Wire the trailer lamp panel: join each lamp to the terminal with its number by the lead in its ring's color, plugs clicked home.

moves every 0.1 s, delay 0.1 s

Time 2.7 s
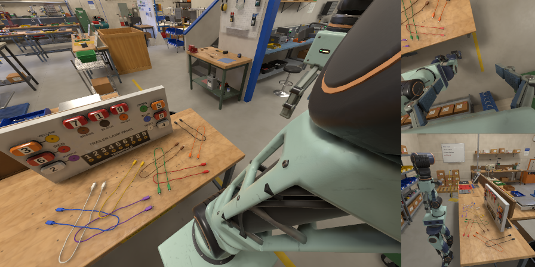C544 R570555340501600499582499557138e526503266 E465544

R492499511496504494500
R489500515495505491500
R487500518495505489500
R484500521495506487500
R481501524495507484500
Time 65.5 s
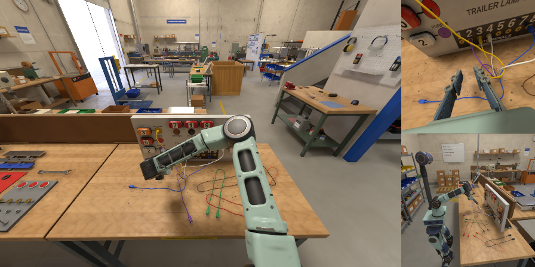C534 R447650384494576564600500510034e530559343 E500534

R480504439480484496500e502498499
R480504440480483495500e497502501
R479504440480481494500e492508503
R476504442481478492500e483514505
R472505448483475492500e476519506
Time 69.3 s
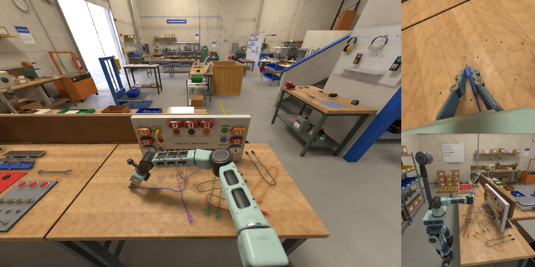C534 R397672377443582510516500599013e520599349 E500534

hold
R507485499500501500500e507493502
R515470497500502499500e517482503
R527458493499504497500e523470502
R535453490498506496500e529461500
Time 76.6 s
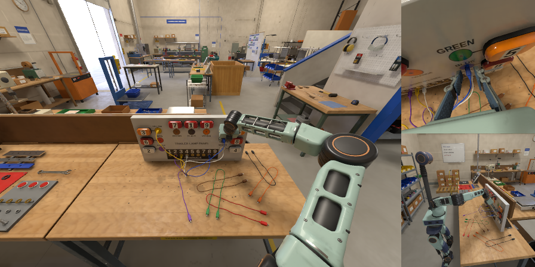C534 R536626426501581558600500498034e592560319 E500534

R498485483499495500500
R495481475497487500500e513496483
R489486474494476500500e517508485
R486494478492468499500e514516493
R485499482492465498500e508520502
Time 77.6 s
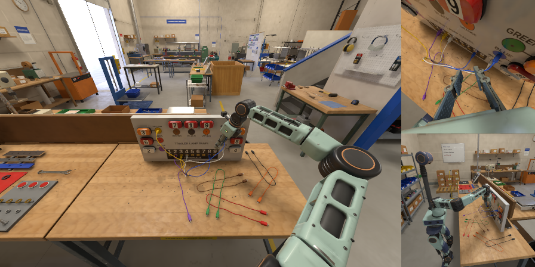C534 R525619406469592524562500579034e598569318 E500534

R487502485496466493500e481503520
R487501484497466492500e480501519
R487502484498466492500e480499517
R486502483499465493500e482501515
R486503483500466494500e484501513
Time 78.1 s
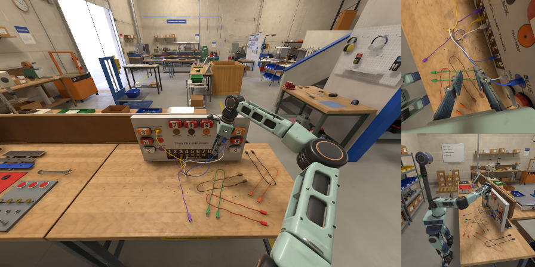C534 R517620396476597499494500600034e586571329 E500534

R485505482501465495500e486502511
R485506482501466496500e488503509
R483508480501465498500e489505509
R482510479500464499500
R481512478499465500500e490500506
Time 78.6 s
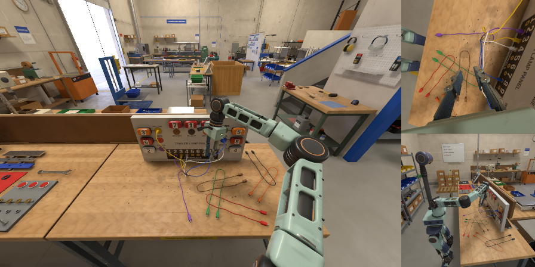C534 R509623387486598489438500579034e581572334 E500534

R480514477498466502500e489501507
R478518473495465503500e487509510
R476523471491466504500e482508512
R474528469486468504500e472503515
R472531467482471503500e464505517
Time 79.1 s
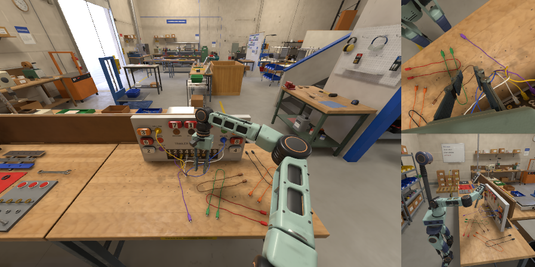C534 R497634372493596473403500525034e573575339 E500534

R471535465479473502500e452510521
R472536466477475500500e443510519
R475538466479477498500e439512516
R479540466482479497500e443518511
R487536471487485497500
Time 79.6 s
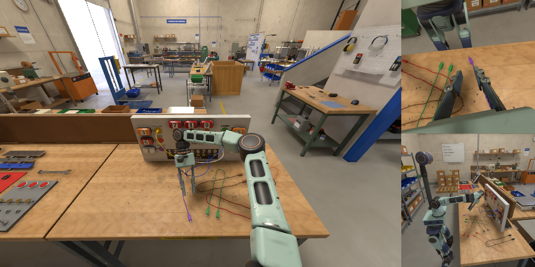C534 R481656351519575437404500472034e539582349 E500534

R495529480494492498500
R501519489
R501508496500500500500
hold
R500500500
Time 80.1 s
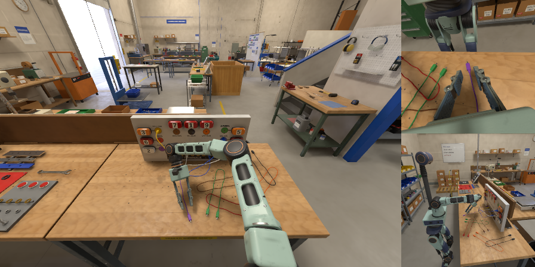C534 R479665345525571434406500465034e534588350 E500534

hold
hold
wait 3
R500500501
hold
hold
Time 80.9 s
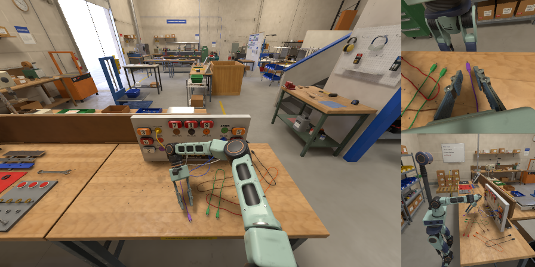C534 R480665345525571434406500465034e534588350 E500534

hold
R502506495
R503512489500499500500
R505515486
R505516486
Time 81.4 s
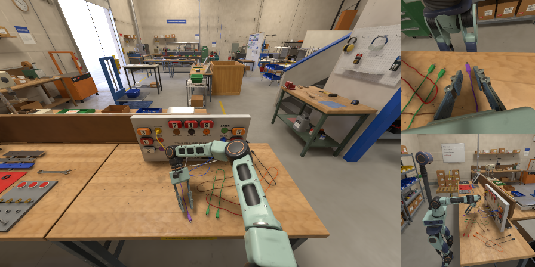C534 R480669342526571434407500464034e535589350 E500534

R505513488
R503509492
R502505496499500501500
hold
hold
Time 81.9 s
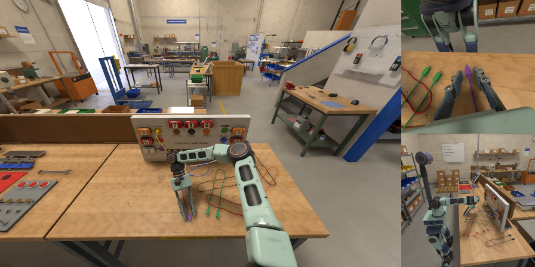C534 R482674338525571434407499464034e538591350 E500534

hold
hold
R500500499500500500466
hold
hold
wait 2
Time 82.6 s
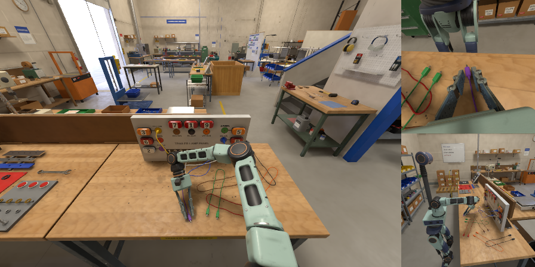C534 R482674338525571434407499464017e538591350 E500534

hold
hold
hold
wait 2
R497485503501503500500
R493471504503508500500
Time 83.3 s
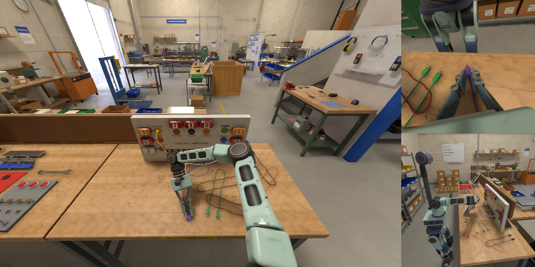C534 R482674338525571434407499464013e538591350 E500534

R487468497506519501500e527477495
R484475489508529502500
R482481485509534501500
R482486483510535500500
R482488483510534499500
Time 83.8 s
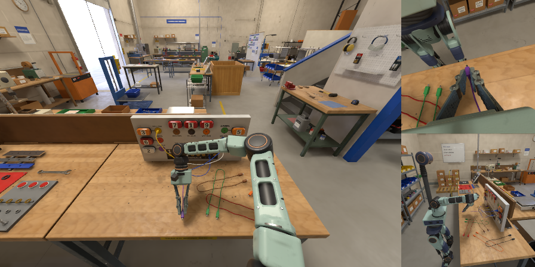C534 R475660334499579439400500503013e553577346 E500534

R483488483510535498500
R483488483509535496500
R483488483508534495500e500448475
R483488484507534494500e486443472
R484488484507534493500e471437465
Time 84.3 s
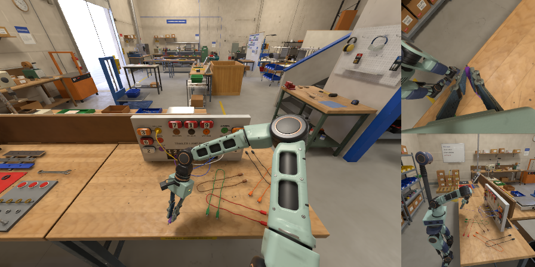C534 R465653324471590468426500567013e560545331 E500534

R484488485506534492500
R483487486504535492500
R482488489503535493500
R482489491502535493500
R481489495501534493500
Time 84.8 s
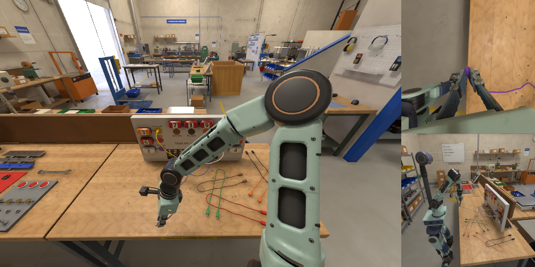C534 R457647317472596494476500597013e539520311 E500534

R479489498500535494500
R478490502499535497500
R478492507500535498500
R476493515501535500500
R473495522502536503500
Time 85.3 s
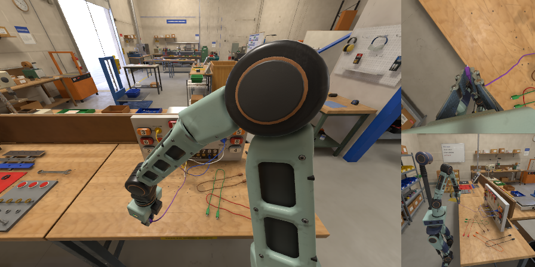C534 R444642317483598510547499588013e515512294 E500534

R472497533504535505500
R470499543508532507500
R471501550511527508500
R473503554514523508500e467514503
R474504557515520507500e464517503
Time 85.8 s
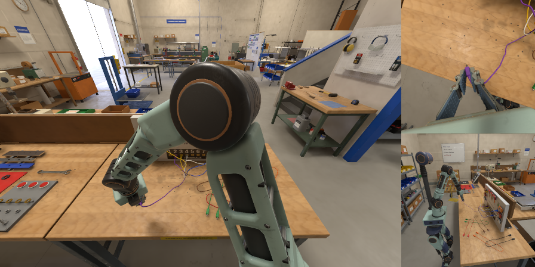C534 R430641335484595528586499551013e503516294 E500534

R475505558516518506500e459521500
R475504557517517505500e458525499
R476504558518517504500
R480504560516516503500
R485504560514513502500
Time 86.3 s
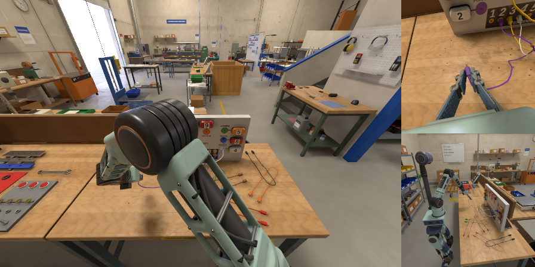C534 R414644370492579560599499514013e477533297 E500534

R493503561510509501500
R501502561507505501500
R511501561504502500500
R520501559
R533502551500500500500
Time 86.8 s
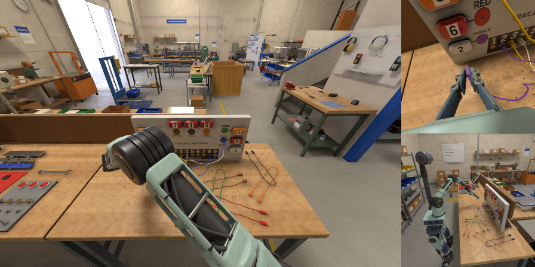C534 R412645399500570571600500500013e471547306 E500534

R542502539
R540500525
R531500513e516491508
R516501505e509495505
R505501501e503499502
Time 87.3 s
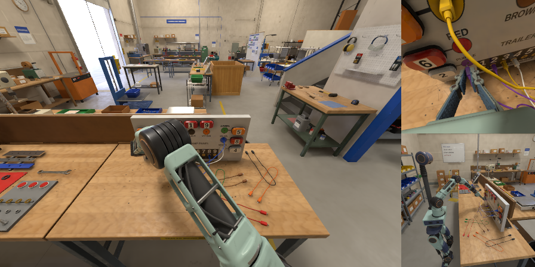C534 R430645418500570571600500501013e480546315 E500534

Re500501500
hold
hold
hold
R498502501
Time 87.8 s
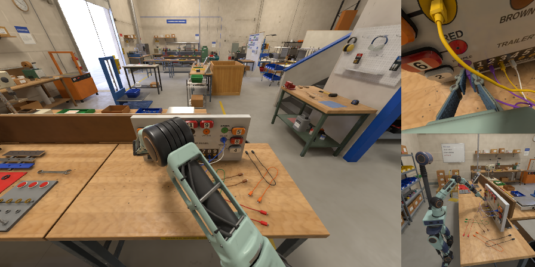C534 R431645418500570571600500500013e481546315 E500534

R496505503499501500500
R497505503
R498503503
R499501505
R500500507
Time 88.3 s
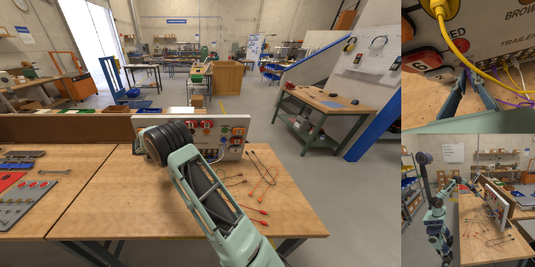C534 R430647420501571571600500499013e480548317 E500534

R500500508
R500500509
R501500512
R500501513
R500501515
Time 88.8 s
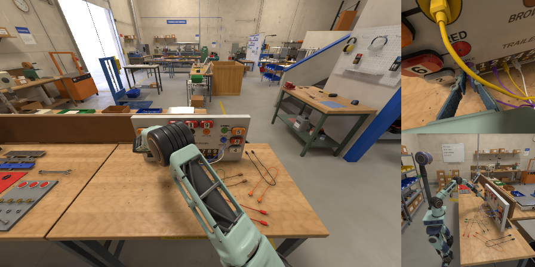C534 R430647422501572570600500499013e480550320 E500534

R501501517
R501501515
hold
hold
R501501510
R501501506
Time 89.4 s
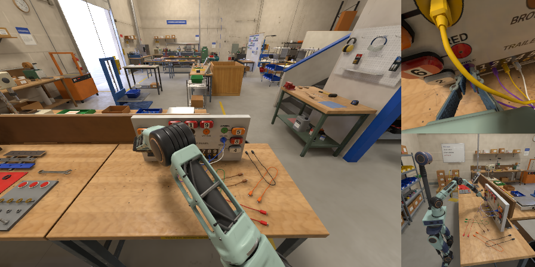C534 R430647424501572569600499499013e481552322 E500534

R501501503
R501501501
R501500501
R501500501
hold
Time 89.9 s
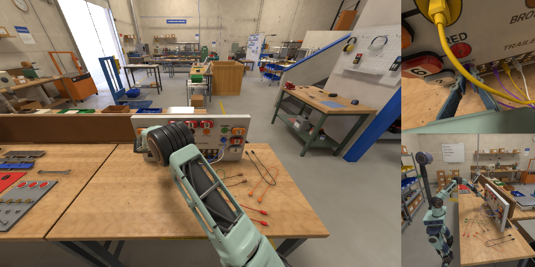C534 R430647423500571570600500500013e481550319 E500534

hold
R501500500501501500517
hold
hold
R499501500500500500500
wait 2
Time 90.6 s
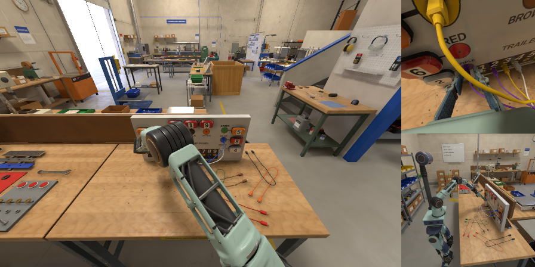C534 R430647423501571571600500499030e480550319 E500534

hold
hold
Re504500504
Re511500510
R500501500e516502515
Re518504516
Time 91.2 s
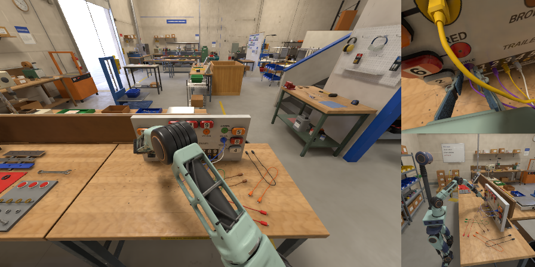C534 R430647423501571571600500499030e484551323 E500534

R500501500e518505516
Re519506516
R500501500e519508517
R500501500e519510517
R500501500e518512516
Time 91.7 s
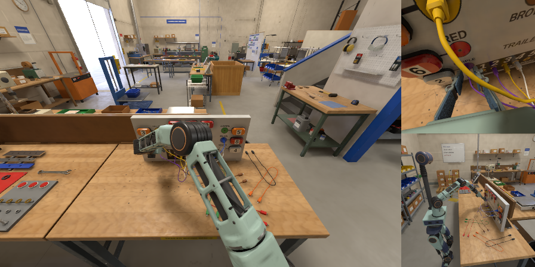C534 R430647423501571571600500499030e492554330 E500534

R499501499e518514515
R499501499e518516516
Re513513512
hold
hold
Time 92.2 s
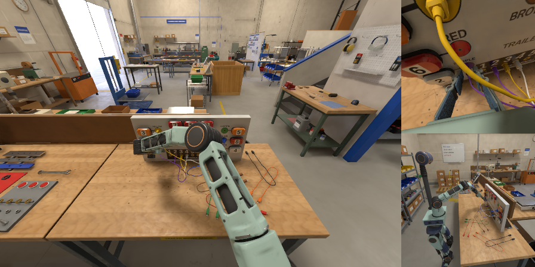C534 R430647422501571571600500498030e501561338 E500534

R499500500500499500500
R500500500
R501500500500500500504
hold
hold
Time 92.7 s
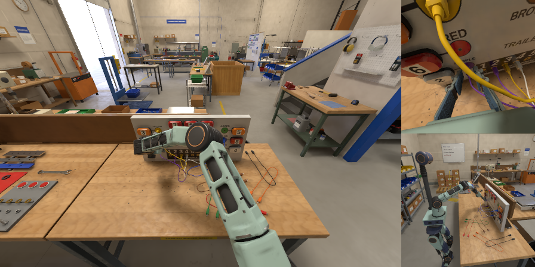C534 R430647423500570571600500499034e502561338 E500534

R500493491
R500484477
R500477462
R500473451e507467484
R504473444498504500500e506467482
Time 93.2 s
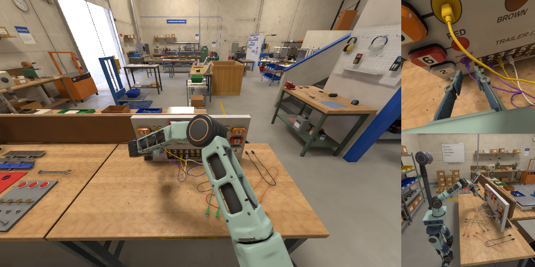C534 R430640410500570571600500500034e503553335 E500534

R511477444497509499500e502471481
R520483444496517500500e498476481
R530488446494525501500e497483484
R540492451493530501500e501486488
R548495458492531502500e507487492
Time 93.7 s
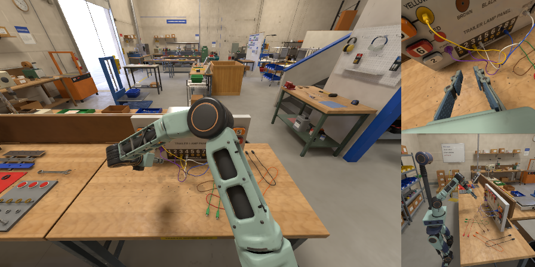C534 R441629381518575564596501472034e505537325 E500534

R556498468493529502500e518486494
R561499481494525502500e528485494
R564500491495520502500e534484493
R565500497496517502500e536483491
R566501500497516502500e536484489
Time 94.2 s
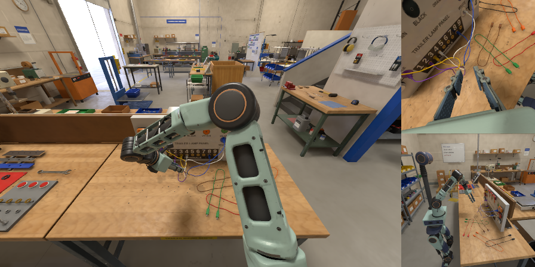C534 R472628369538582543574500433034e517529320 E500534

R565501501497515502500e535485486
R563501500498514502500e533487484
R563501500498514502500e531488483
R563502498498514502500e528489483
R563505496498514502500e526490482
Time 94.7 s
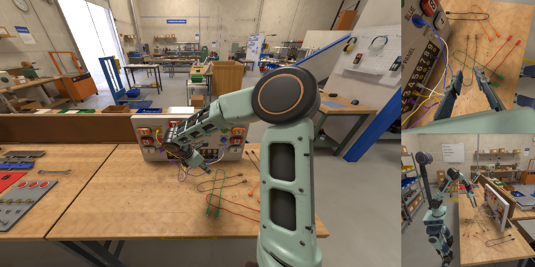C534 R507629369544585528554500416034e536520312 E500534

R559513487498512502500e521492483
R552521478499509502500e517493485
R546530476500507501500e515498493
R543538480499506501500
R540541497499505501500
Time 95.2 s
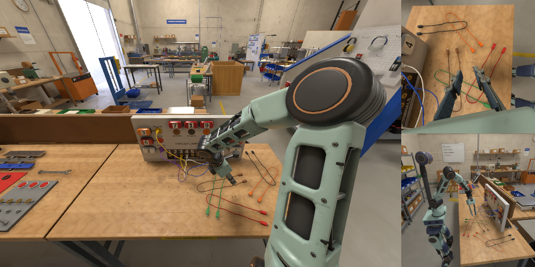C534 R537641361545587518537500407034e548516304 E500534

R537540518499505500500
R531535537500504500500
R526530549500503501500e520536535
R518522555e515537532
R510516559e507536531
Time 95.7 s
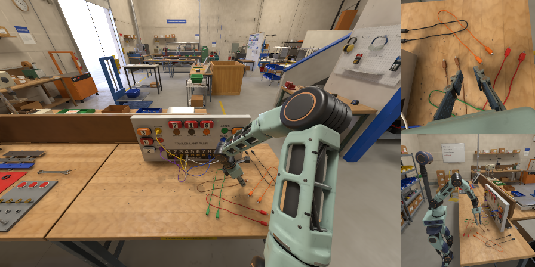C534 R555660377545588513529499404034e558530319 E500534

R503509551501500499500e500529525
R500504538
R499501522
hold
R499499502
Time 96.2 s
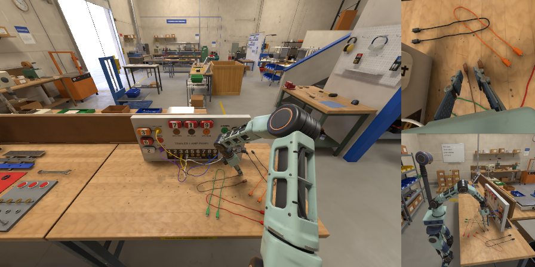C534 R556664397545588512529499404034e559545331 E500534

hold
hold
R502507503
R504514506501499501500
R506518506
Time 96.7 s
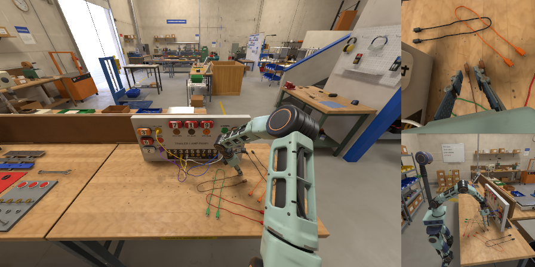C534 R557666398545588513529500404034e559545332 E500534

R507518505
R506515504
R505511502
R503506501
hold
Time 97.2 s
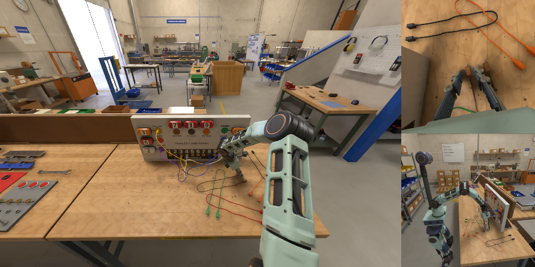C534 R560674400545588514530500405034e560551335 E500534

hold
hold
hold
R500500500500500500466
hold
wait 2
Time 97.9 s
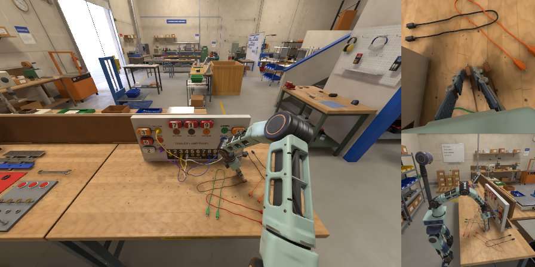C534 R560674400544588514530500405017e560551335 E500534

hold
hold
hold
hold
R496488492e502490493
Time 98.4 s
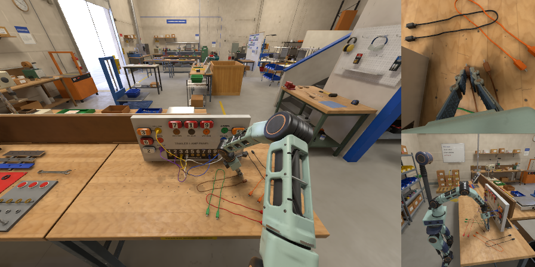C534 R560674400544588514530500405013e560551335 E500534

R492477481e502478485
R493476463e501469478
R494481448e500465473
R492480445499496500500e497462469
R486474449499491500500e493460464
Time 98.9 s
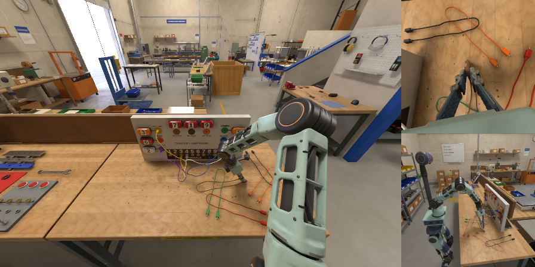C534 R556664382544588516531501405013e560538325 E500534

R477464463499485500500
R469456476498480500500
R465452487498477500500
R462452494499474500500e481468448
R459456503499472501500
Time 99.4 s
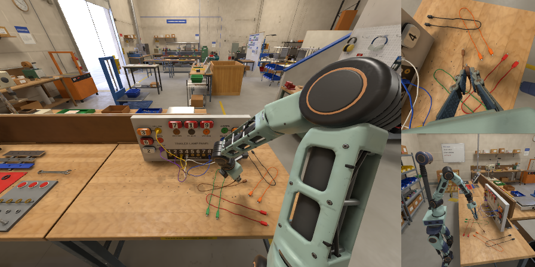C534 R542642367537588530562501422013e552516301 E500534

R455460512499469501500
R452468524500467500500
R453479533500468500500e511504507
R455489542500469501500
R459497548500472501500
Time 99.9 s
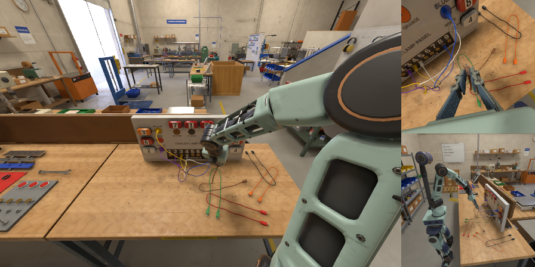C534 R517624377515588544595499469013e548510288 E500534

R466503553501477500500
R475507557501483500500e516534551
R486514558501490501500e511537549
R495522556501496501500e503538546
R499535547e497537541
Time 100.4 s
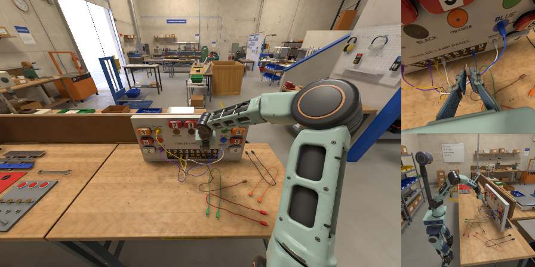C534 R503628406499589546600500501013e558526314 E500534

R501547535e494535536
R501556520e493531529
R501557508e492527523
R501546501501500500500e493521517
R500533499e495515512
